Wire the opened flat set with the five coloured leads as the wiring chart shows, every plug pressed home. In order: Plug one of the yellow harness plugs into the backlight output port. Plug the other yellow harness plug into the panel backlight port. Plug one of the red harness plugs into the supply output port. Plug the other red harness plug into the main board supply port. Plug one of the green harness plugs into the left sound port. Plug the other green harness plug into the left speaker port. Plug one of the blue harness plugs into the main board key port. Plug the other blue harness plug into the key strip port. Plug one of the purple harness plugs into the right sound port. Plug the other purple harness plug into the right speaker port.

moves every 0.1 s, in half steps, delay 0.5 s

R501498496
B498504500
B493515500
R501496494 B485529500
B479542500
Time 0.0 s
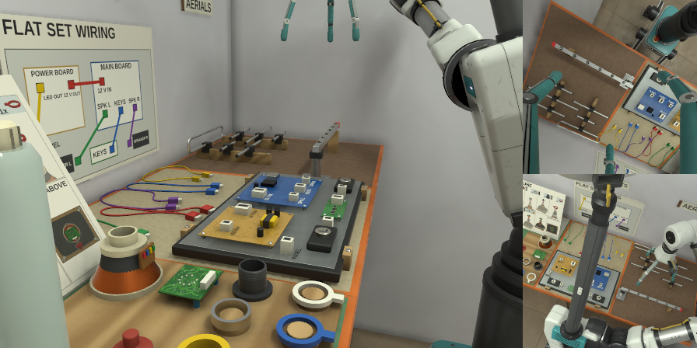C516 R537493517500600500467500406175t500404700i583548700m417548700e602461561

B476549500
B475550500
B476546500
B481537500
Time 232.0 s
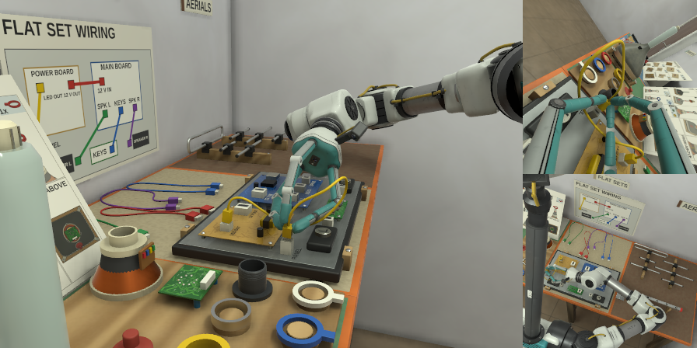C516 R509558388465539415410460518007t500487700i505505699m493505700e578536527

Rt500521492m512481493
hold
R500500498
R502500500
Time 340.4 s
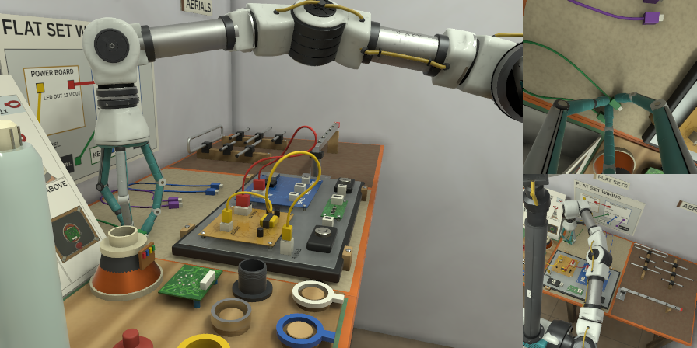C516 R447572412505600497593495464008t500493700i514508702m493502701e525492454

R506462501500498502500
R516440517493488504500
R531428534486478507500
R543436552477462511500
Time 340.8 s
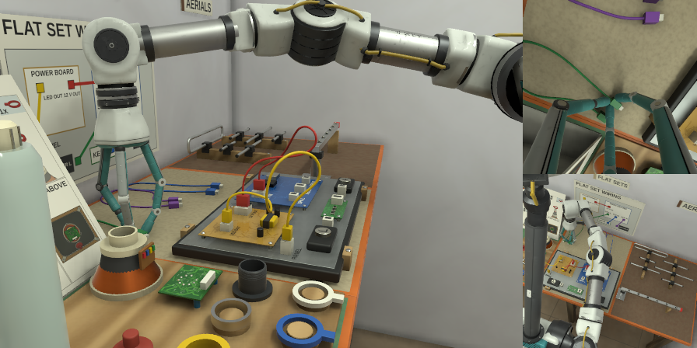C516 R447572412505600497593495464007t500494699i514508702m494504699e525492454

R549452560469452515500
R552468563466444520500
R552476563465442524500
R551484560466442527500
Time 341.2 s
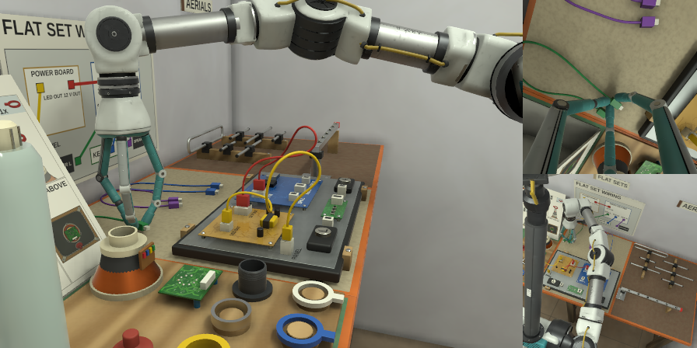C516 R448567413503600496594495467007t500494699i514508703m494504699e526489456

R547488557468442529500
R546490555469444533500
R546492555470444536500
R546492555472446538500
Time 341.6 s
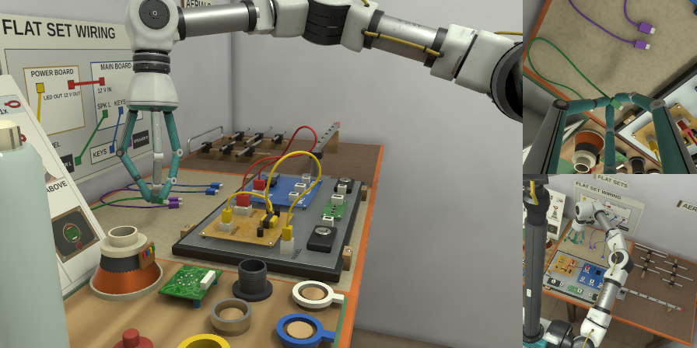C516 R455560421498598480600501492007t500494699i514508703m494504699e533483477

R545494552471448540500e581570597
R545496550472450545500
R545496550472450547500
R547494551473452549500
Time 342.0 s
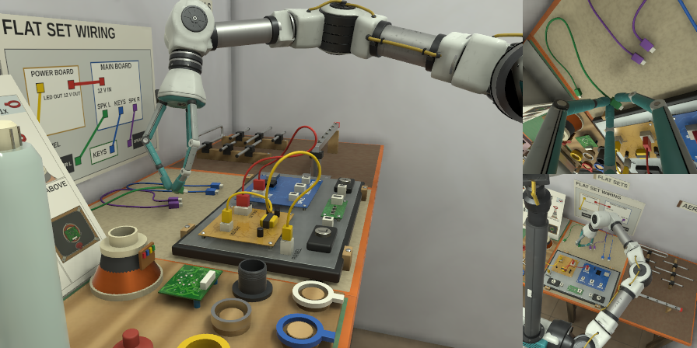C516 R462558429491592462596518522007t500494699i514508703m494504699e544488500

R547496551475454551500
R549496550476456554500
R549498550478458556500
R553498551479462559500
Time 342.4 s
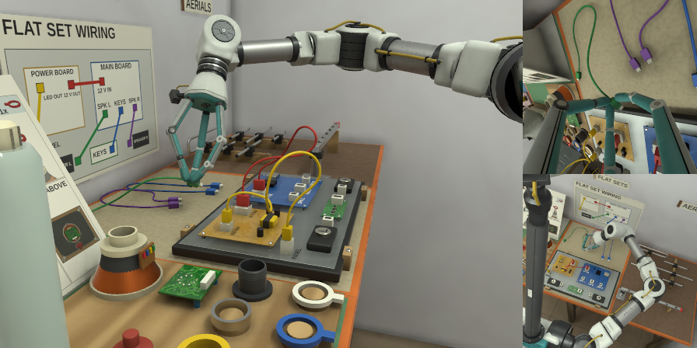C516 R468557437485582445579543543007t500494699i514508703m494504699e557498516

R556498549479464559500
R564498547481466561500
R572496541481470561500e603558526
R588496528482476553500e610542523
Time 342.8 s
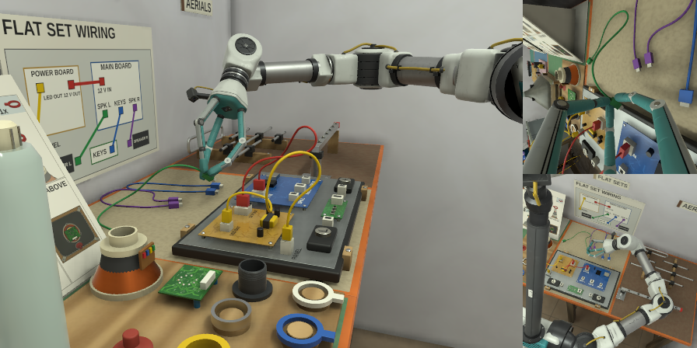C516 R475555444479568430552568552007t500494699i514508703m494504699e571510527

R600494513487482542500
R610496490491488527500
R613498469
R608500447
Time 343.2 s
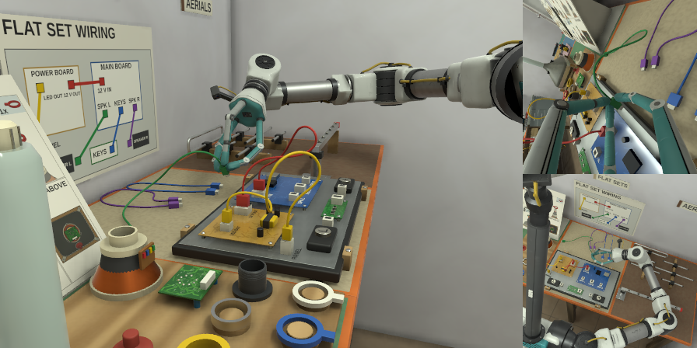C516 R484554451475553419517585550007t500494699i514508703m494504699e587522534

R600506430500498502500
R578510421
R555514419
R532512440
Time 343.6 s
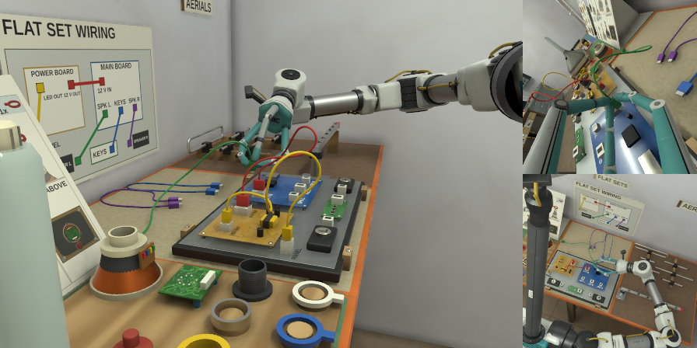C516 R499553453472541413493589544007t500494699i514508703m494504699e605527537

R517506465
hold
hold
R501498496
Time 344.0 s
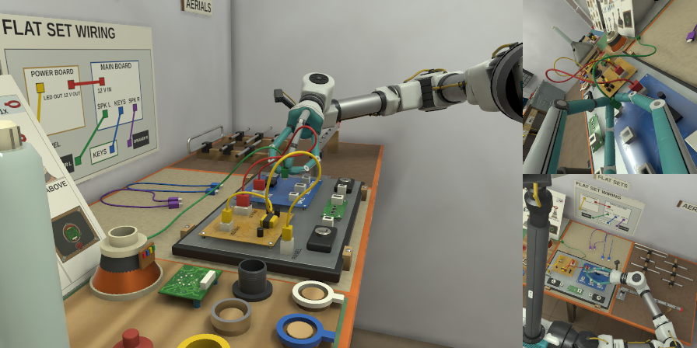C516 R514554443472540413491589544007t500494699i514508703m494504699e617526538

hold
hold
hold
hold
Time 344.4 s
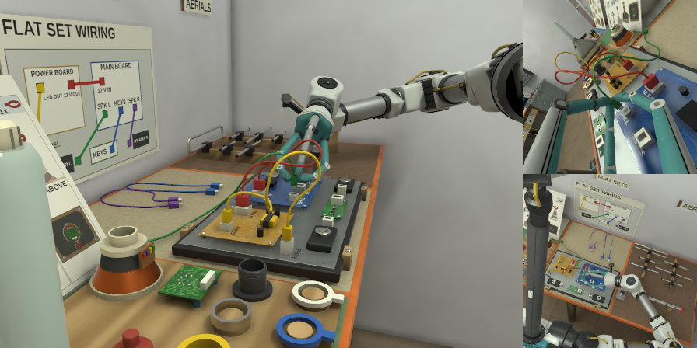C516 R517556437472540413491589544007t500494699i514508703m494504699e618526538

R499498496
hold
hold
hold
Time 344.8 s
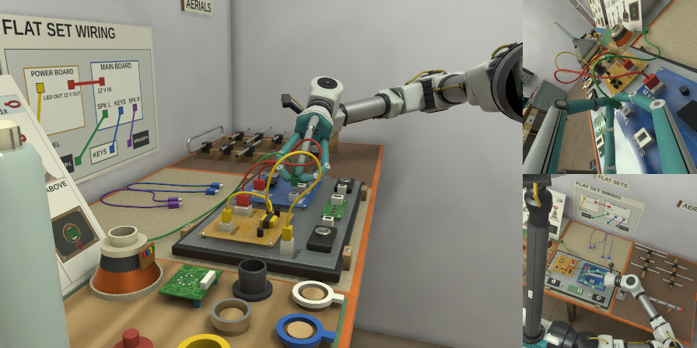C516 R517556437472540413491589544007t500494699i514508703m494504699e618527538

hold
hold
hold
hold
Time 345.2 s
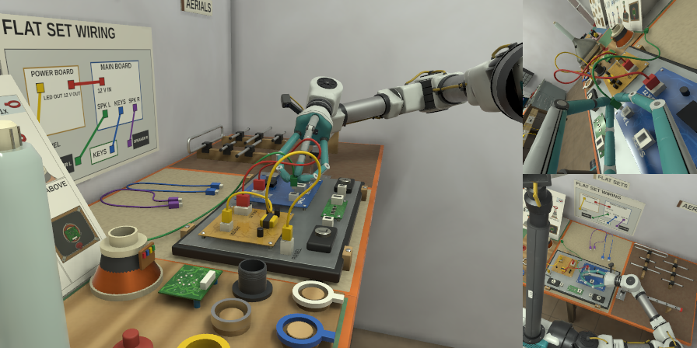C516 R516556437472540413491589544007t500494699i514508703m494504699e618527538

hold
hold
hold
hold
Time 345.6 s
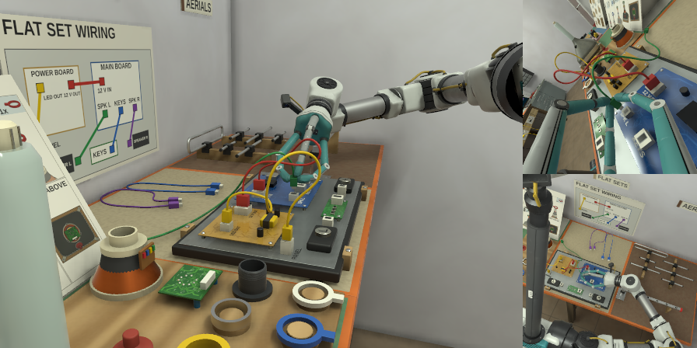C516 R516556437472540413491589544007t500494699i514508703m494504699e617527538

hold
hold
hold
hold
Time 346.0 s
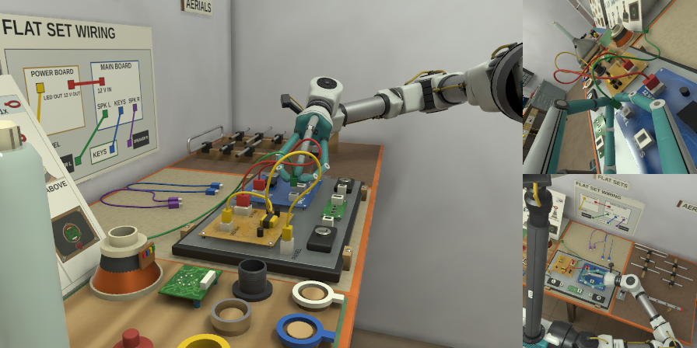C516 R516556437472540413491589544007t500494699i514508703m494504699e617527538

hold
hold
R501504502499504498500
R501508504499506498500
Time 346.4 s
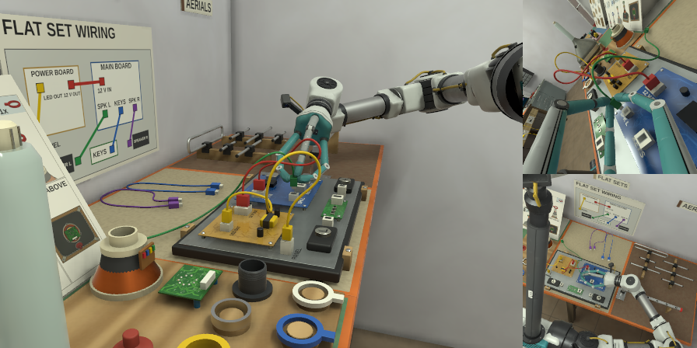C516 R516556437472540413491589544007t500494699i514508703m494504699e617527538

R501510502499506498500
R502510499
R501508494
R501506494
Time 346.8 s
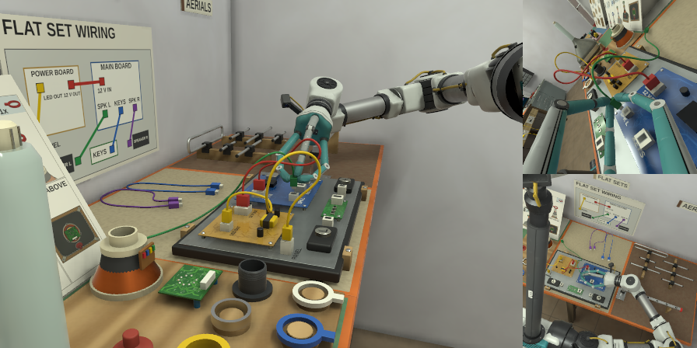C516 R516556437472540413491589544007t500494699i514508703m494504699e617527538

R502504492
hold
R501504494
R501506496t500500502m502499501e500496500
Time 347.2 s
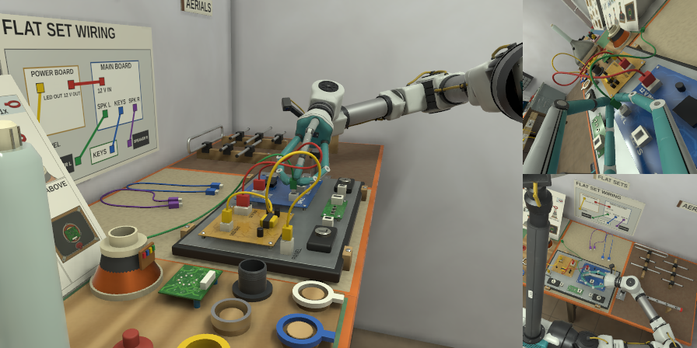C516 R516557438470540413493590543007t500494699i514508703m494504699e619527538

Ri486492496
Rm504499500
Rt500504499m506501498
Rt500506497i486493496m508502497
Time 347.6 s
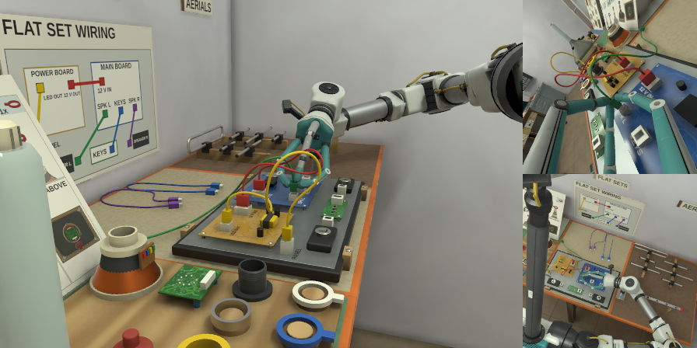C516 R516558437470540413493590543007t500494699i514507703m494504699e619527538

Rt500508495m510504496
hold
hold
Rt500502501m502500501
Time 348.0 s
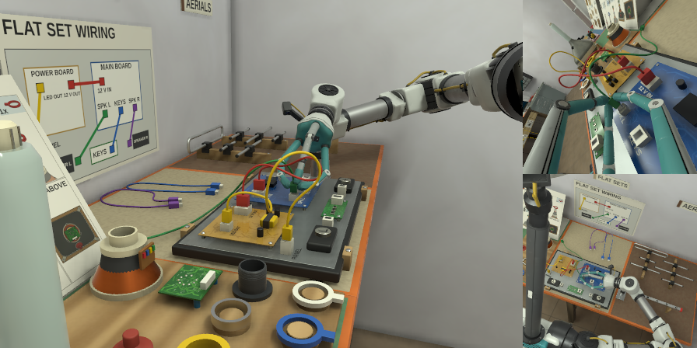C516 R516559437470540413493590543008t500491701i514505703m492502701e619527538

Rm503501501
Rt500504501m504501501
R500500500t500506499i486493496m507502499
R501502502t500508497i486492496m509503498
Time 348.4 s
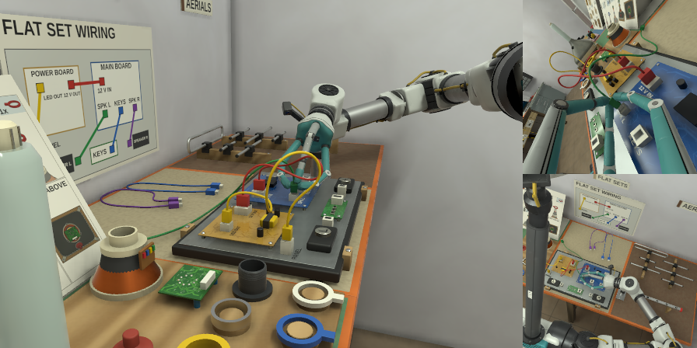C516 R516559437470539413493590543007t500493699i514505703m493503699e619527538

R501502504t500509495m511504496
R502504507
R502504507
R502506507
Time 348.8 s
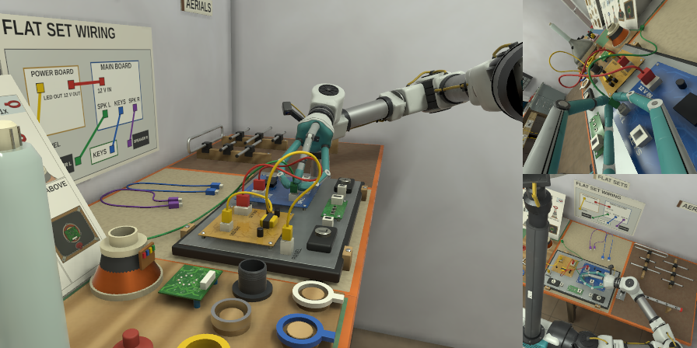C516 R516559437470540413493590543008t500492701i514504703m492502701e619527538

R500506506
hold
hold
R499506506
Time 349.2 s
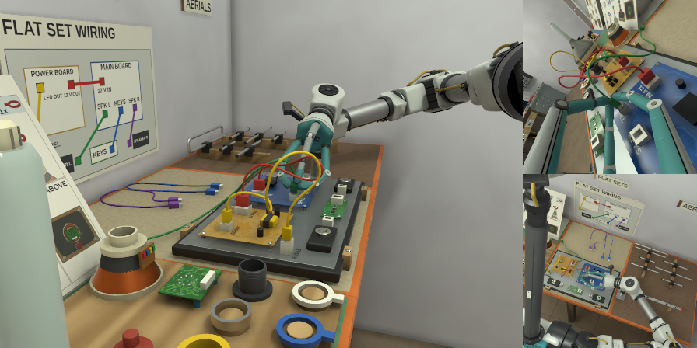C516 R517559437470539413493590543007t500493700i514504704m493503700e619526538

hold
R498506508
R498506510
R499506512
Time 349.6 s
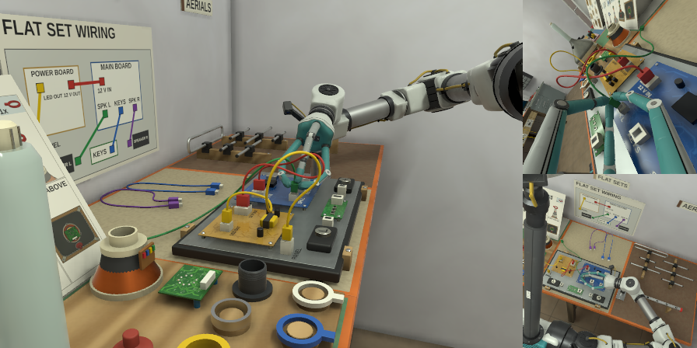C516 R517559438470539413493590543007t500492700i514504704m493503700e620526538

R499508512
hold
R498508508
hold
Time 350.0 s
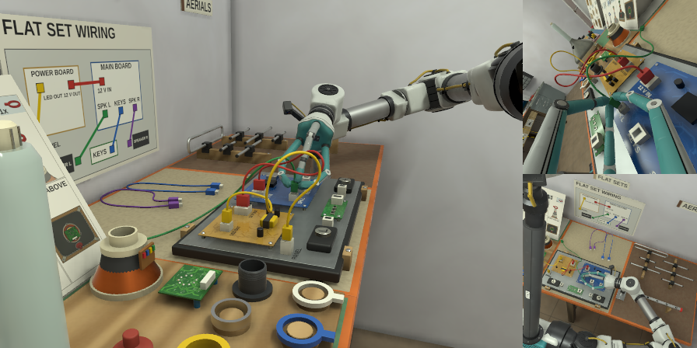C516 R517559438471539413493590543007t500493699i514504704m493503700e620526538

hold
hold
R504510507493516502500
R509512506487526503500
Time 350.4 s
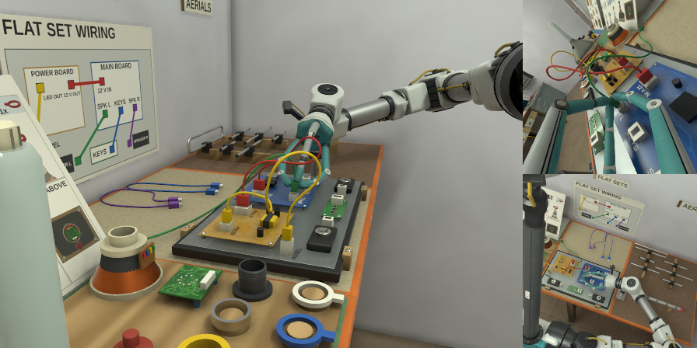C516 R517559439471539413492590543007t500493699i514504704m493504700e620526538

R514514503487526503500t500500501m503499499
R500498502500500500500t500498502m506498499
Rm508496498
Ri486493496m511497497
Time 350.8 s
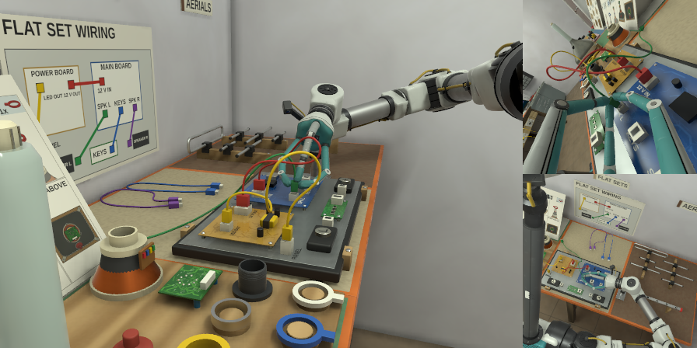C516 R517559439470539413492590543007t500493699i514504704m493504700e620526538

Rt500503499i486493496m513498496
Rt500506497i485493496m514500494
hold
hold
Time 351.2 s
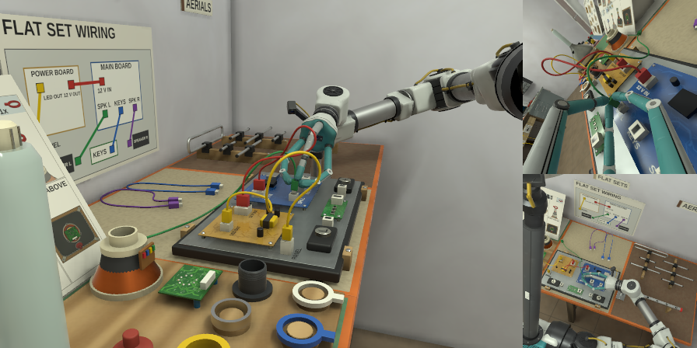C516 R517558439466537413493591541008t500492701i513503704m492503701e623526538

hold
hold
R499496498500502500500
R499494496497504497500
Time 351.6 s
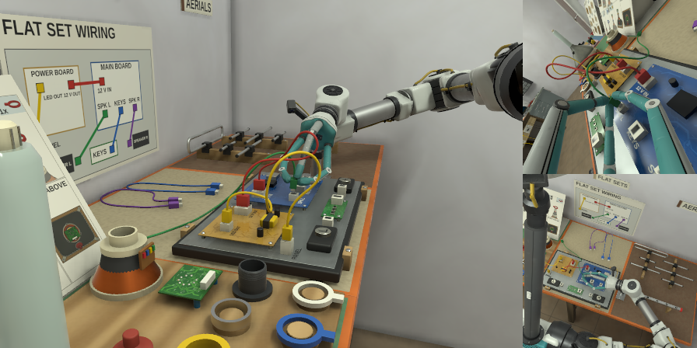C516 R517558440466537413493591541006t500493700i515502705m494503699e623526538

R501492496491510494500
R503494495486514488500
R507496496481518485500
R505498497478522482500
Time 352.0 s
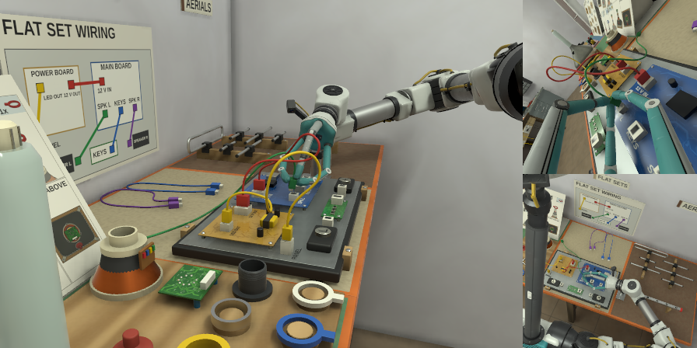C516 R517558440466537414493591541006t500493699i515502705m495504699e623526538

R507500496476522482500
R505502495478522482500
R505502497484516488500
hold
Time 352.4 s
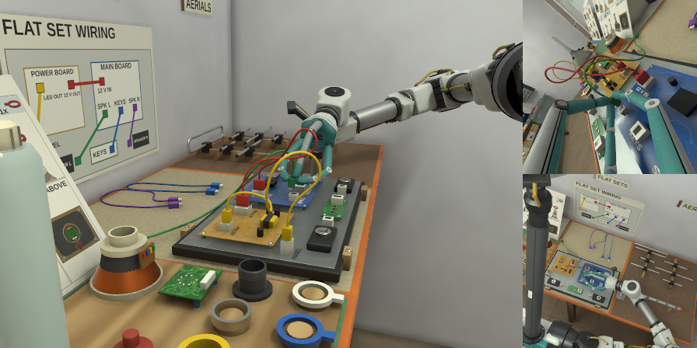C516 R516557439463534414498593537006t500494699i515502705m495504699e625526538

hold
hold
hold
hold
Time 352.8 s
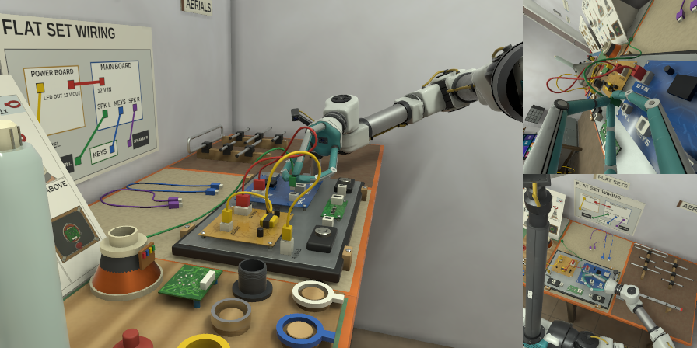C516 R517557439456527415511596525006t500494699i515502705m495504699e629525538

hold
R501498496
R503498497
hold
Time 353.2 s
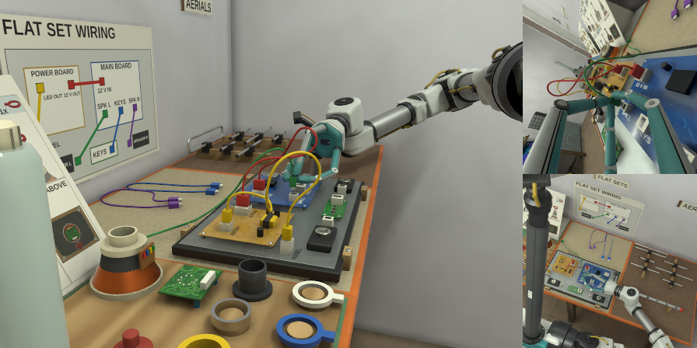C516 R517557439454526415514597522006t500494699i515502705m495505699e631525538

hold
hold
hold
hold
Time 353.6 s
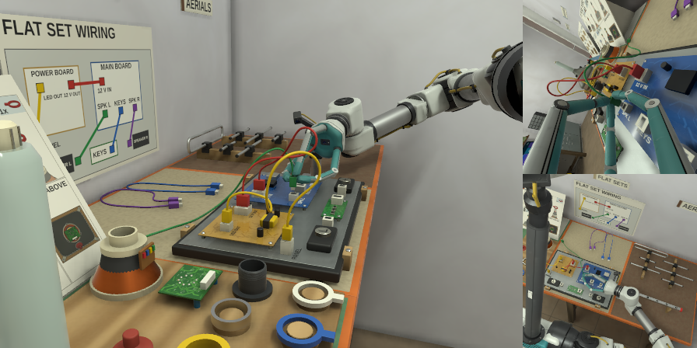C516 R517557439454526415514597522006t500494699i515502705m495505699e631525538

hold
hold
R501498502497502497500
R503500505497504495500
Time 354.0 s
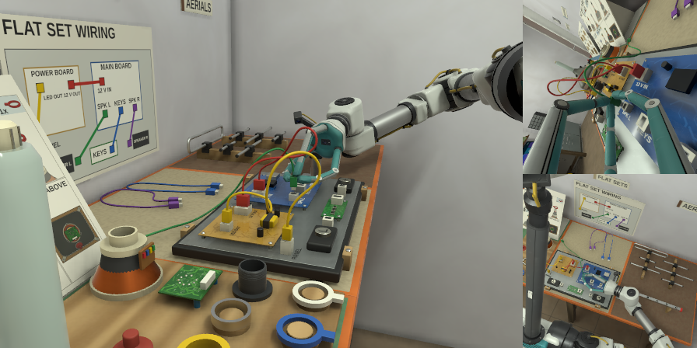C516 R517557439454526415514597522006t500494699i515502705m495505699e631525538

R503502503497504495500
R502504499499504498500
R502504492
R500504492
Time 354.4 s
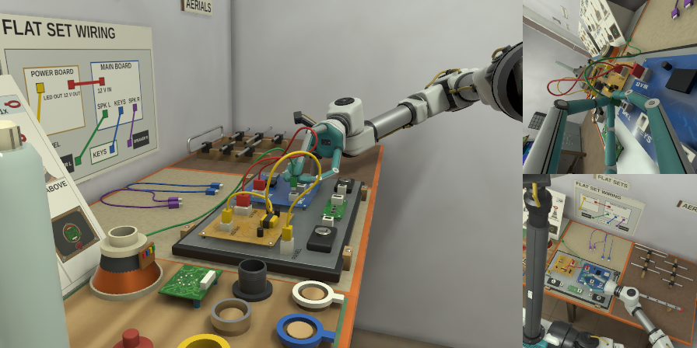C516 R517557439454526415514597522006t500494699i515502705m495505699e631525538

R500502492
R500502492
R501504494
R501504496
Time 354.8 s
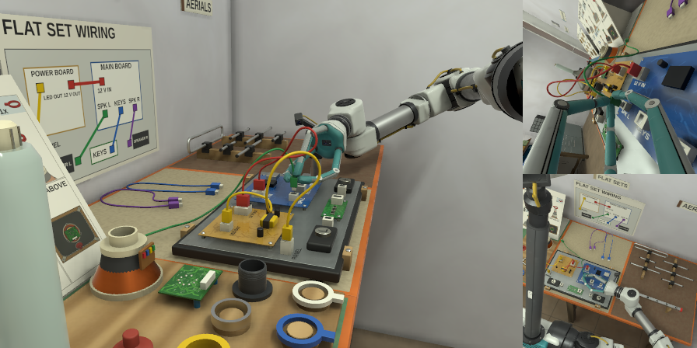C516 R517557440453526416516597520006t500494699i515502705m495505699e633525538

hold
hold
R500500498
hold
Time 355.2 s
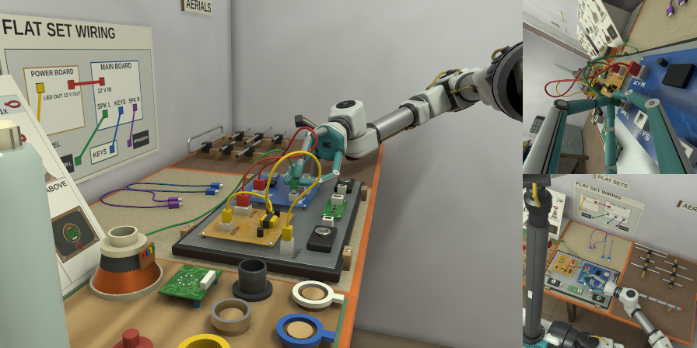C516 R517558439452526416516597520006t500494699i515502705m495505699e632525538

hold
hold
hold
R503500497
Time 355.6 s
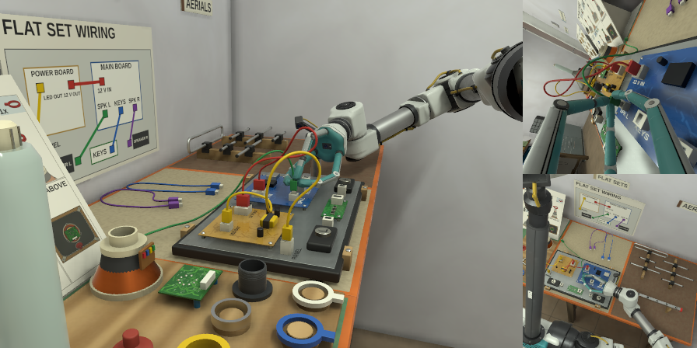C516 R517559439452525416516597520006t500493699i515501705m495504699e632525537

hold
R502500499
hold
hold
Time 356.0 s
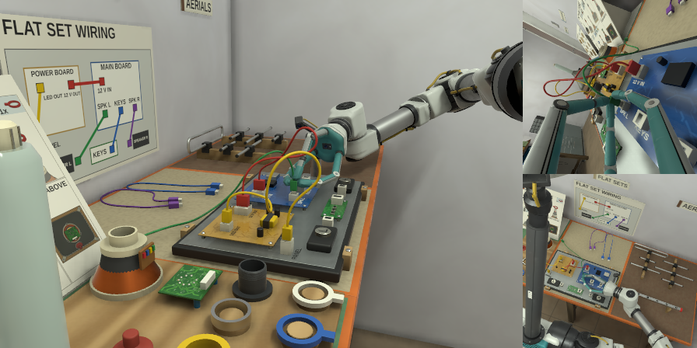C516 R517559439452525416516597520006t500493699i515501705m495504699e632525537

hold
R500498498
R500496498
hold
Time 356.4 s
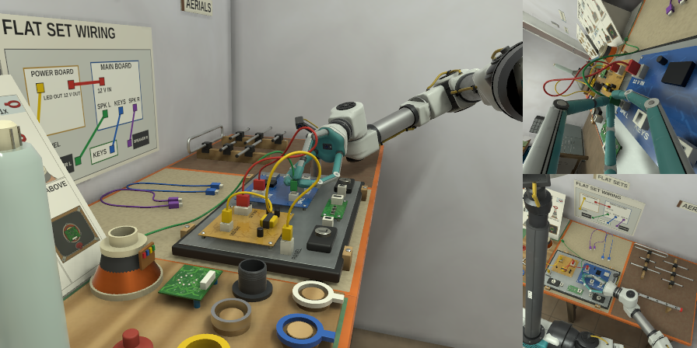C516 R517559439452525416516597520006t500493699i516501705m496504699e632525537

hold
hold
R502498500
hold
R502500500
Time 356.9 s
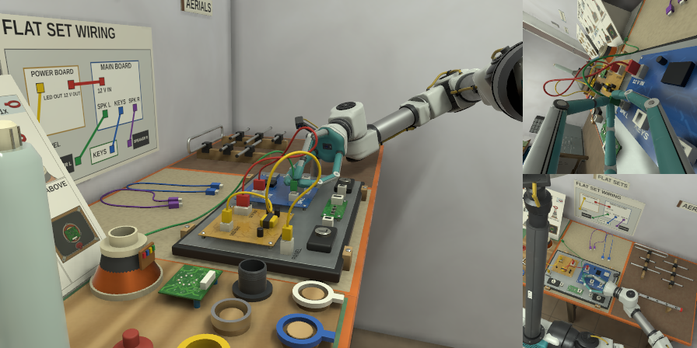C516 R517559439452525416516597520006t500493699i516501705m495504699e632525537

hold
hold
R500504500
R500506500
R500506498
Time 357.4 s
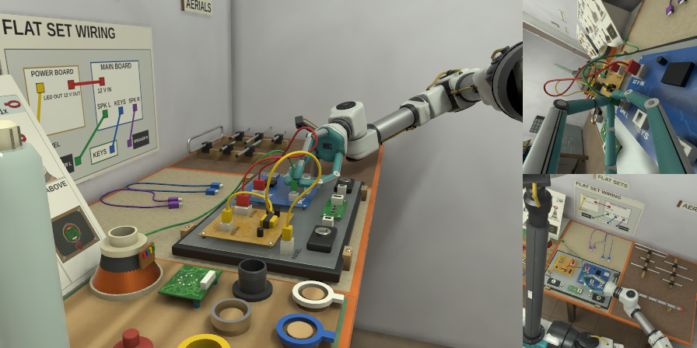C516 R517559439452526416516597520006t500493699i516501705m495504699e633525537

Rt500502501m498499502
R500504498t500503501
Rt500506500m498499503
Rt500509497m501500501
